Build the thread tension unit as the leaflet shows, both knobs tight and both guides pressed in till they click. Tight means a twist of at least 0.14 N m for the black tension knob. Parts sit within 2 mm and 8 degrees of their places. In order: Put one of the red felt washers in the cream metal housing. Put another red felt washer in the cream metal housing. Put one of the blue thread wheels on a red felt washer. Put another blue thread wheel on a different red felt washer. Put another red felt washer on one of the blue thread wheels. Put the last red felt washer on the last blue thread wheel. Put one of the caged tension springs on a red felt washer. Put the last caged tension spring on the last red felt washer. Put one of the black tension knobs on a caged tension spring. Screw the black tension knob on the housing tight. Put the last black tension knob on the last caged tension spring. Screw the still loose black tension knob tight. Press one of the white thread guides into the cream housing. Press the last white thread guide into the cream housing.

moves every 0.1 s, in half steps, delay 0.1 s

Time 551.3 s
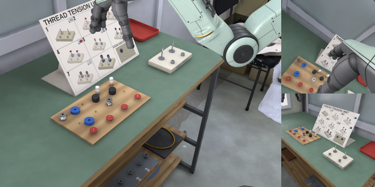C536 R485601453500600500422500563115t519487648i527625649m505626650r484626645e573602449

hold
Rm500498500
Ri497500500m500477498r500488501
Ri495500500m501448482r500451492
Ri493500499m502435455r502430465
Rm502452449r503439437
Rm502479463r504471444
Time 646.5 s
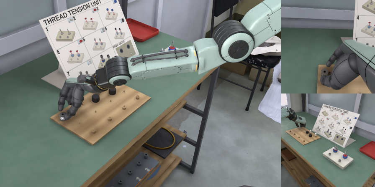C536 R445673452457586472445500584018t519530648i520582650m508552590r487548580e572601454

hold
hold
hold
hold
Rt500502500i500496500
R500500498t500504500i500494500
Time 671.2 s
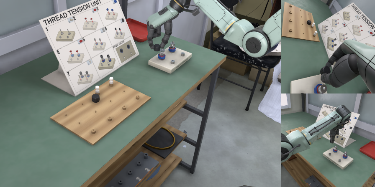C536 R527654548499600500403499475011t520535649i520577650m508554576r487552568e612621499

R528506536500496498500
R513504519
hold
R500500500
hold
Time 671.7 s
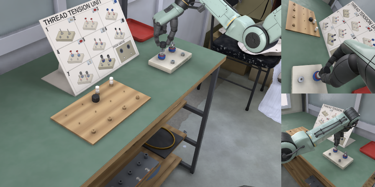C536 R533655555500600500404500472011t520535649i520577650m508554576r487552568e613620504

hold
R500502502
R500504502
R500508502
R500508500
R500508500
R500508500
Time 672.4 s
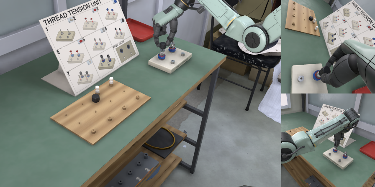C536 R532656555500600500404500472011t520535649i520577650m508554576r487552568e613620504

R500510500
R500508500
R500508500
R500508500
R500508500
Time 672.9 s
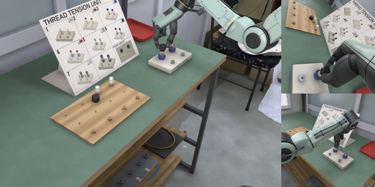C536 R533658555500600500404500472011t520535649i520577650m508554576r487552568e614620504

hold
R500500502
hold
hold
R500502500
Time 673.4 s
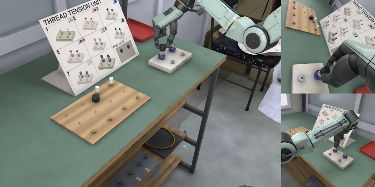C536 R533658555500600500404500472011t520535649i520577650m508554576r487552568e614620504

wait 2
Rt501505499i501495499m500500501r500500501
Rt500497500i500503500m500500502r500499502
Rt499495500i501505500m500500503r500499503
Rt493497500i506503500m500500504r500499503
Rt487501500i513499500r500500503
Rt483507500i516493500m500500503
Rt487509500i512491500r500500502
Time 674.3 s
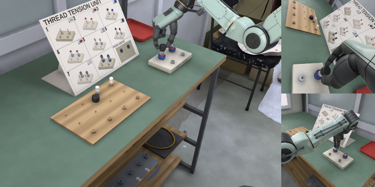C536 R533658555500600500404500472017t514532649i527581650m508554580r487550571e614620504

Rt495510500i505491500
Rt503510500i497491499m500500501
Rt508510499i495490498r500500501
Rt509506500i495493498m500500501
Ri495494498
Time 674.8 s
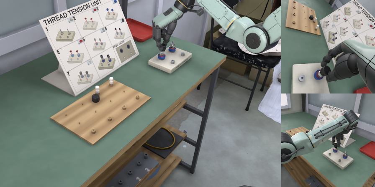C536 R533658555500600500404500472000t503543650i537571651m508554582r487550573e614620504

Rt509504499i495495497m500500501
Rt510504499i494495497
Rt511504498i493495497r500500501
Rt512504498i492495497
Rt511506498i492494498
